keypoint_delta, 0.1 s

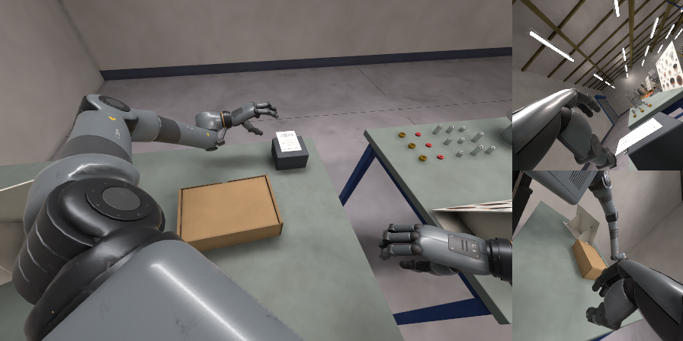R 298 453 136, -25 95 16, -84 -30 45, 30, tips 16 24 123, 26 70 125, 6 69 124, -15 71 121. L 40 477 629, 80 57 18, -56 82 -13, 77, tips 17 1 124, 28 -92 125, 6 -94 125, -13 -40 67. Base. Head 36 50. Camera 617, 0 77 64, 100 0 0

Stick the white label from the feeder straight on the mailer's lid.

R449491530519503495505507490t500500500i500500500m500500500r500500500 L502513502512484502490516496t500490500i499512500m500512500r500499500 B500500500 E500500
